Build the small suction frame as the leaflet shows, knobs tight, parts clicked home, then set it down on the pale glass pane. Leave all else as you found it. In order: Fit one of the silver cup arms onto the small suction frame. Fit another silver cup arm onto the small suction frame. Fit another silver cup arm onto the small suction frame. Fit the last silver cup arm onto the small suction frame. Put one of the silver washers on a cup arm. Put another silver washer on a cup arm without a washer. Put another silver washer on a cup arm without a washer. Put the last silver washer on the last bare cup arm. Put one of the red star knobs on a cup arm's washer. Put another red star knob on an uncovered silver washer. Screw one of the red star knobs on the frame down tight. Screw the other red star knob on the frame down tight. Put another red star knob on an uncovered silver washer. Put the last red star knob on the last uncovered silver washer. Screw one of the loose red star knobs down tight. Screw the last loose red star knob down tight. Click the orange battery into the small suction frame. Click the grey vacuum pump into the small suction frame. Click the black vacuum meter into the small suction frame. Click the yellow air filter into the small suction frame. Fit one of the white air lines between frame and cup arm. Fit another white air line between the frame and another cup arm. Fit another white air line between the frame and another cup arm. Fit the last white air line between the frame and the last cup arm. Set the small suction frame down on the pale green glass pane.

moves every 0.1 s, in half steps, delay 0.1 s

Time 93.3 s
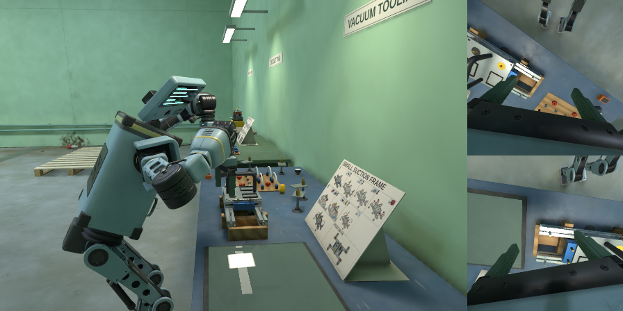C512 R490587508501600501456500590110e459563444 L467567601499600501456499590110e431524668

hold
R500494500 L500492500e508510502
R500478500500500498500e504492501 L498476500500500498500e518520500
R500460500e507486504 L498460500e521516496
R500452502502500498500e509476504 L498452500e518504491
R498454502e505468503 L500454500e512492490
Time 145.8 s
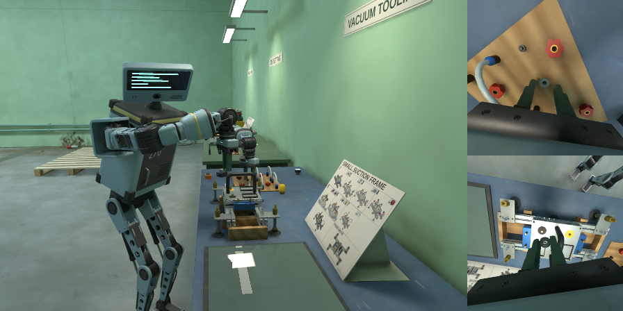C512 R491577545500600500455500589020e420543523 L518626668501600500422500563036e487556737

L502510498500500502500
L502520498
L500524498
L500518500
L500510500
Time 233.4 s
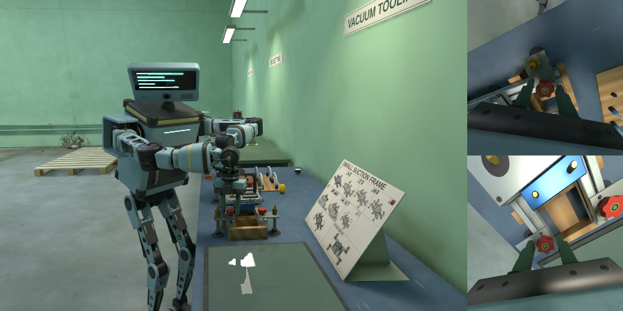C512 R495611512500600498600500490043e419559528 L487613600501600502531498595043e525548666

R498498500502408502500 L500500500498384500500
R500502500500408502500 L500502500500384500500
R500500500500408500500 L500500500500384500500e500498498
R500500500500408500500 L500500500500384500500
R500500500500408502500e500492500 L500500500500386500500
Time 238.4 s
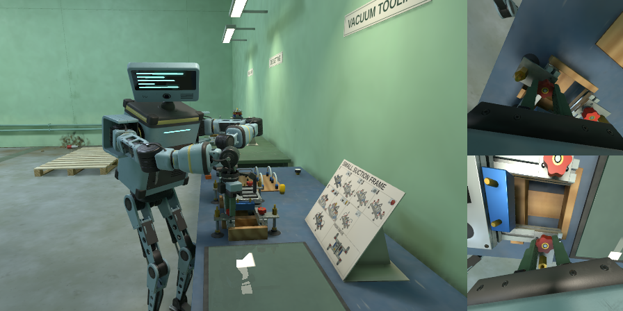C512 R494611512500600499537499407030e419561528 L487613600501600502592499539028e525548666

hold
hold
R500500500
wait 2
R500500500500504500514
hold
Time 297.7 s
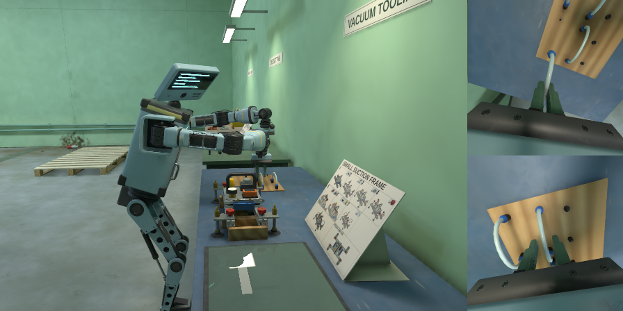C512 R536617659501600500400501492029e496559593 L546589725501600500403500478007e476543758

hold
hold
hold
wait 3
R500476500
R500450498
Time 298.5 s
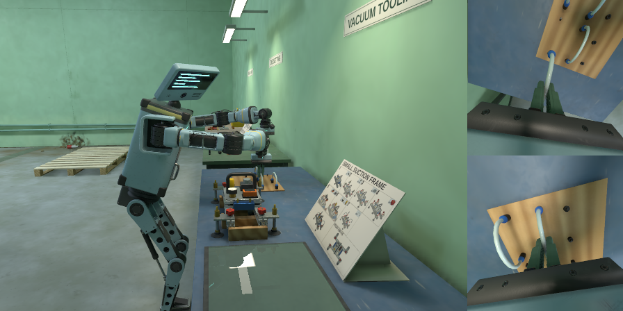C512 R536617659500600500400500492007e496558593 L546589725501600500403500478007e476543758

R501424494
R502408490500504500500e502450492
R502398488500506500500e500442492
R500396488500506502500e499444496
R500398488500506502500e498448500
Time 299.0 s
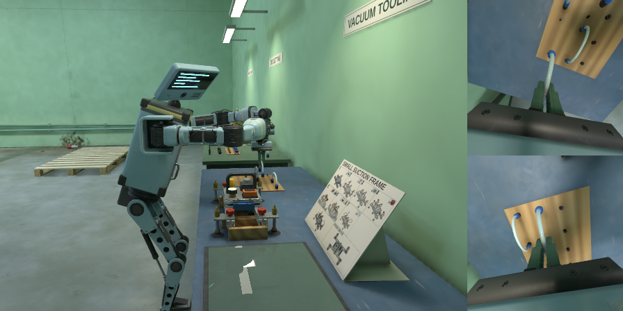C512 R536593657501600500400501494007e496545591 L546589725501600500403501478007e476543758

R501396486500506500500e496448499
R502398482500508500500e494448499
R502408478498512500500e492450498
R501434474498514500500e490456488
R502462470500514500500e490462478
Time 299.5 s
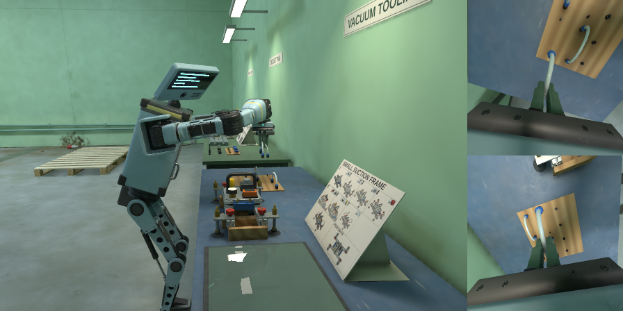C512 R536567652501600500400501503007e494531590 L546590725501600500403500478007e476543758

R502484478500510500500
hold
hold
hold
R500500500
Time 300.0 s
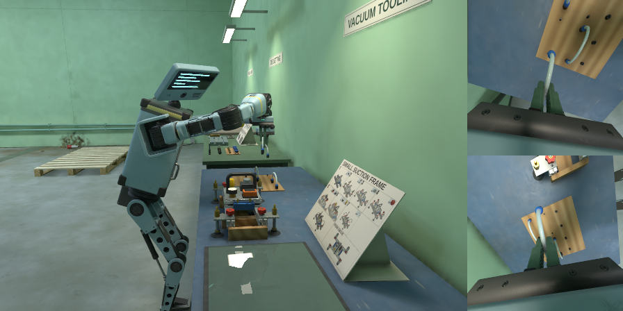C512 R536564648501600500400501509007e494529587 L546589725501600500403501478007e476543758

hold
B500500499
B500497492
B499491479
B498485465
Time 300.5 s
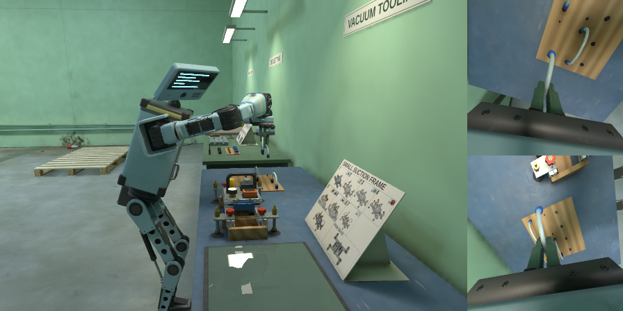C512 R536564644501600499401501511007e492529583 L548590720501600499402500480007e479543754

R500500492502500500500 L500498492502500500500 B498479452
B497474441
B496471433
B496470429
B496470428
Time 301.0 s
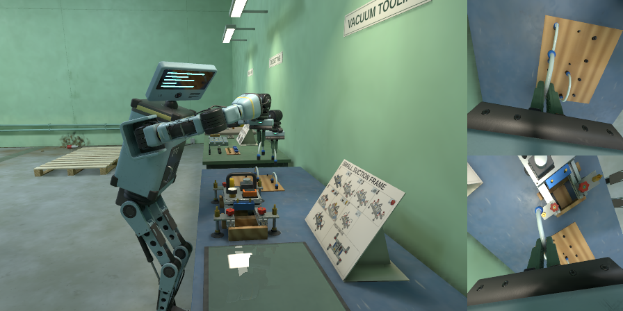C512 R528564598501600500406501533007e471529549 L557589670500600500400500503007e497543719

B496470429
B496472434
B496476443
B497481455
B498487468
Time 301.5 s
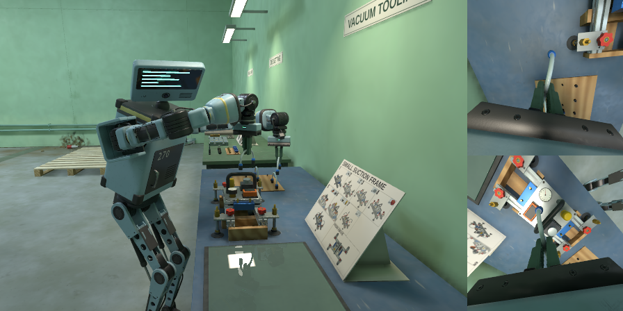C512 R508564554501600500416501554007e442529521 L553589618500600500403500526007e507543680

B499493482
hold
hold
hold
hold
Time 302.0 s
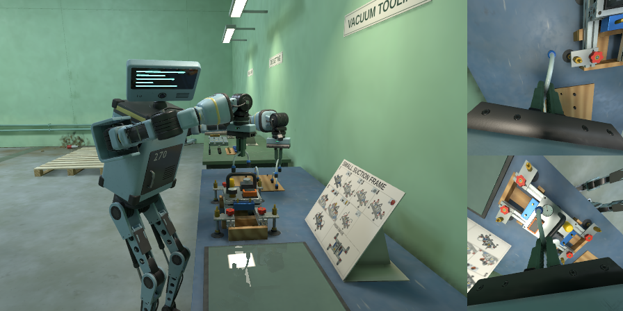C512 R506564550501600500418501557007e438529518 L552589612500600500404500529007e508543675

hold
hold
hold
hold
R490500480500502500500 L476500487500508500500
R480502457500506500500 L450500474500516500500
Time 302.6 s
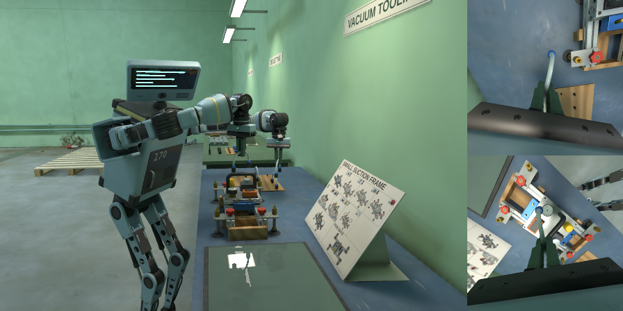C512 R505564550501600500418501557007e437529517 L552589612500600500404500529007e508543675

R469514439500510500500 L425500459500528500500
R465528430500512500500 L410500451500540500500
R467550432500514502500 L402502448502546500500
R471568439500514502500e458532455 L406502451502542502500
R474578446500510500500e461532460 L425502459502532502500
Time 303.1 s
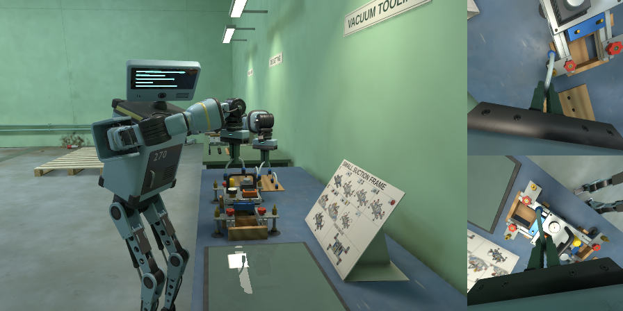C512 R497572533500600500424500565007e427535503 L529590599501600500419500559007e507544672

R475570450500508500500 L447500471500520502500
R480558459500506500500 L470502486
R485540471500504500500 L491500496500502500500
R493520486
hold
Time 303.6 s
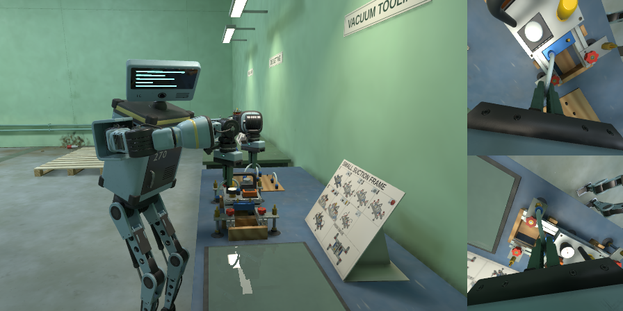C512 R492588522500600500428500570007e420542497 L519590594500600500427500569007e507544670

R500500500
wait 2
R500500498 L500502500
R501500496 L498504500500500498500
R501502496 L498506500
R500504498498500500500 L500508498
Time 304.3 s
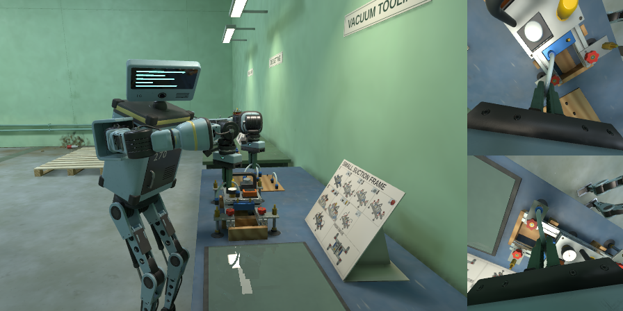C512 R492588521500600500428500570007e420542497 L519590594501600501427500569007e507544670

R500508500 L502508498
R500510500 L502510500
R500510500 L500510500
R500510500 L500510500
R500512500 L500510500
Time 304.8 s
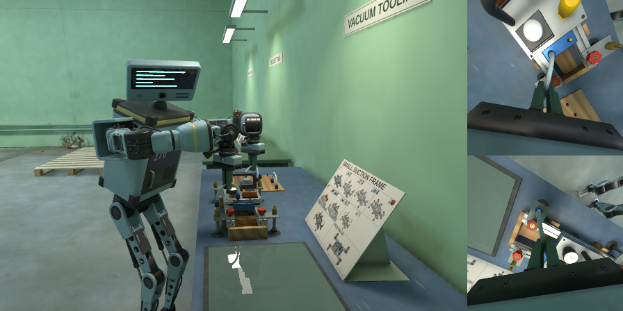C512 R492590521500600499428501570007e419543497 L519593594501600501427500569007e507545669

R500512500 L500512500
R500512500 L500512500
R498510500 L500512500
R498510500 L500510500
R500508500 L500508500
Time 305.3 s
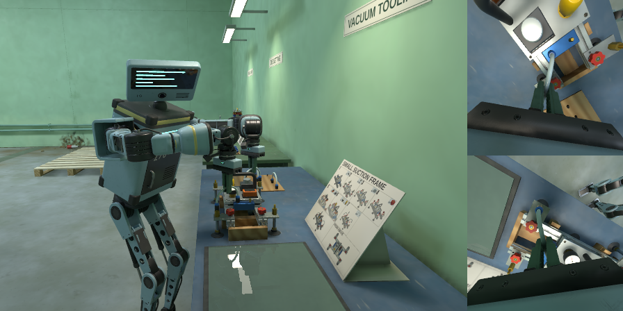C512 R492593521501600499428501570007e419545496 L519596594501600501427500569007e507547670

R500506500 L500506500
hold
L500504500
hold
R500500500500500500500 L500500500500500500500
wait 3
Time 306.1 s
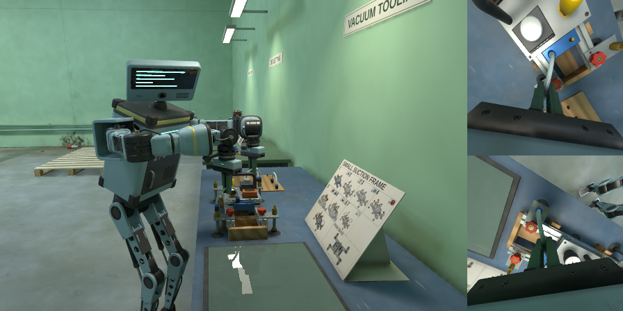C512 R492594521501600499428501570007e419545496 L519597594501600500427500569007e507547670

R500500500500500500523 L500500500500500500523
hold
hold
hold
hold
